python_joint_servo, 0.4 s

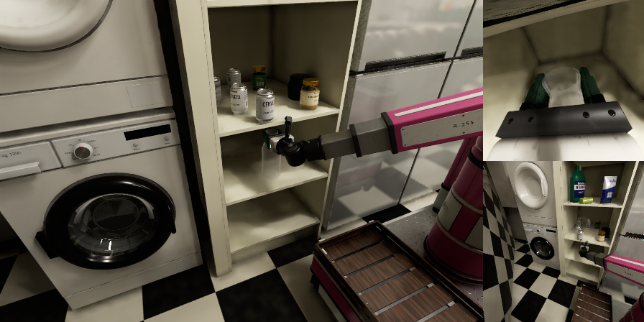R joints 36 69 80 80 -105 -57 116, 470 -566 668, 0 -100 0, -100 0 -1, 53. Camera 926 292 1136, -29 -80 -52, -93 37 -4
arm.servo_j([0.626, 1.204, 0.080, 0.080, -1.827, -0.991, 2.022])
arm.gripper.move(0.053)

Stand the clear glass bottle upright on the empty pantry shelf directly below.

arm.servo_j([0.657, 1.204, 0.088, 0.088, -1.842, -0.963, 2.029])
arm.gripper.move(0.043)
